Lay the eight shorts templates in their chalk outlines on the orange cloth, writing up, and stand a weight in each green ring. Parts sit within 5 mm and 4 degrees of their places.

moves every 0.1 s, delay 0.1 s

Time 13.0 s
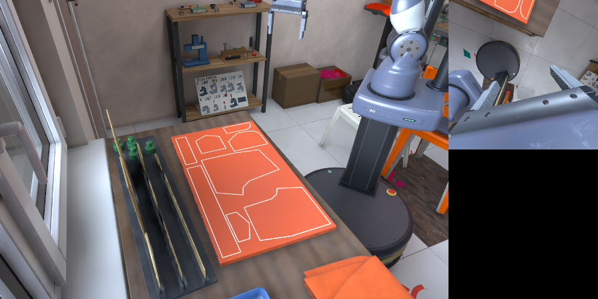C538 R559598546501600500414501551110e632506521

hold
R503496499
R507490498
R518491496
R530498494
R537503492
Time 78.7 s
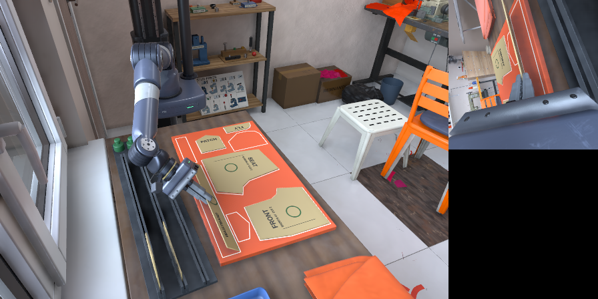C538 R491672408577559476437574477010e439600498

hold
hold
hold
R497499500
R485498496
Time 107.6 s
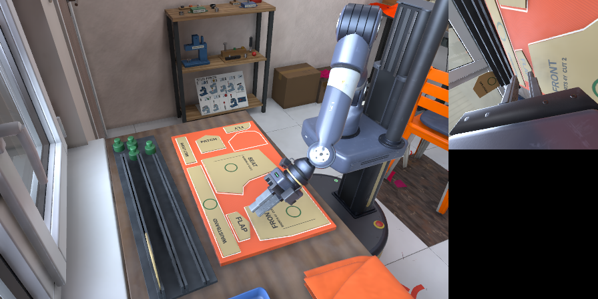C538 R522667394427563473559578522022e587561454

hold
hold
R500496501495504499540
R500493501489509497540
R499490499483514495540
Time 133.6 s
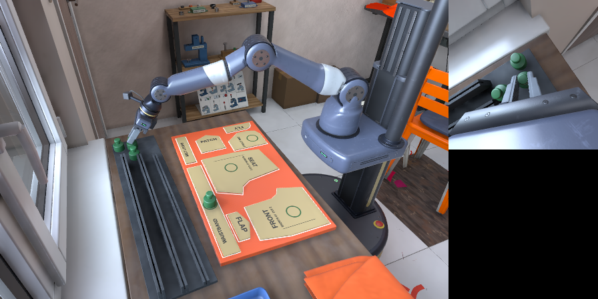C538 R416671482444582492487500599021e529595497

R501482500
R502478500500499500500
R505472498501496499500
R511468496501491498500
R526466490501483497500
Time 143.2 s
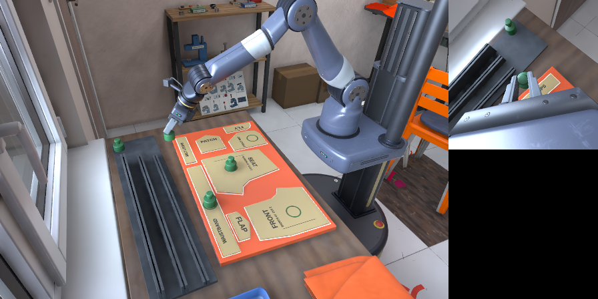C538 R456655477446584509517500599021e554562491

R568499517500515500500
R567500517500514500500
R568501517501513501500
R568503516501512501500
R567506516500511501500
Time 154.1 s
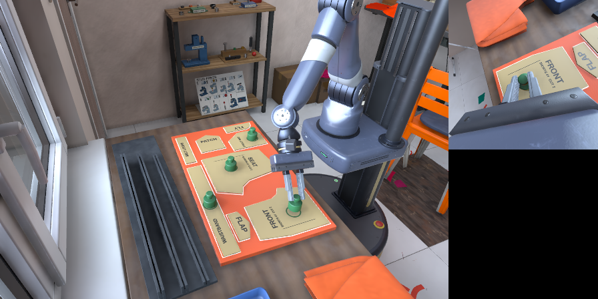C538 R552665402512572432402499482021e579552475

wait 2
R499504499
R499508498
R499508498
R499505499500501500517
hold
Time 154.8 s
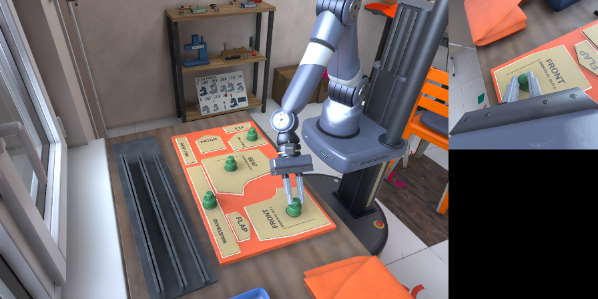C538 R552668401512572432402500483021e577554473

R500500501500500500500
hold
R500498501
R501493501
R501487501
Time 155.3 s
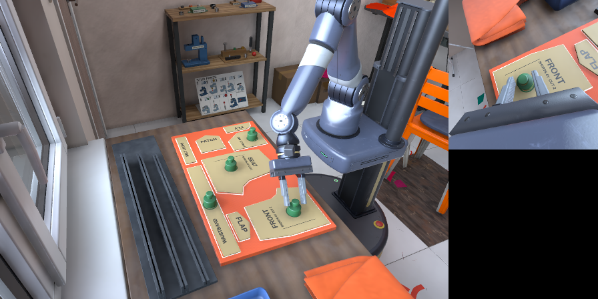C538 R552668401511572432401500483038e577554473

R500480501
R500477501
R500484501
hold
R500499501
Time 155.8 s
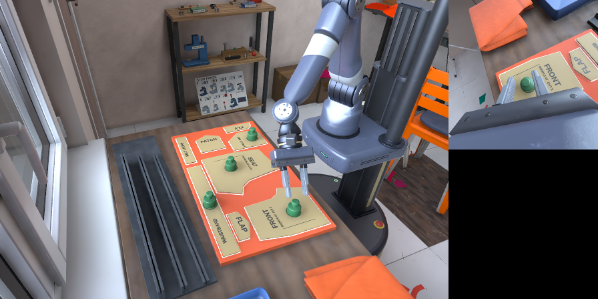C538 R552659401511572432401500483038e582550477

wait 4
R500500500
hold
hold
R500499501
hold
R500494504500500500532
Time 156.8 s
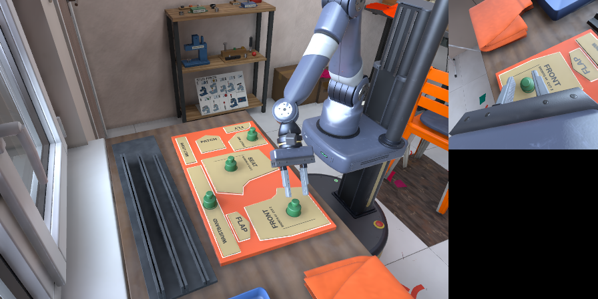C538 R552659401511572432401500483038e582550477

R501484508
R502471514
R503461518
R503460519
R503468516
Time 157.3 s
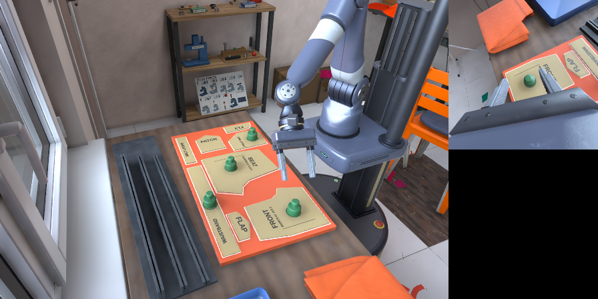C538 R552646407511572432401499483070e589545486

R501480510
R500491504
hold
hold
hold
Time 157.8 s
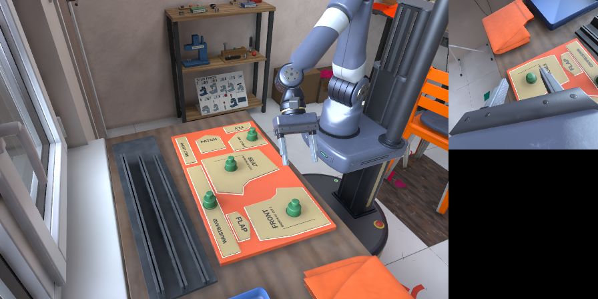C538 R553639410511572432401500483070e595542493

hold
hold
hold
hold
hold
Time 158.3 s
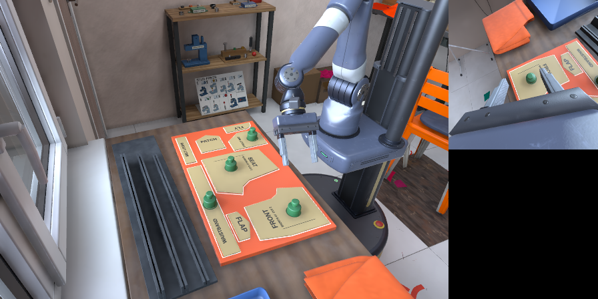C538 R553639410511572432401500483070e595542493

done
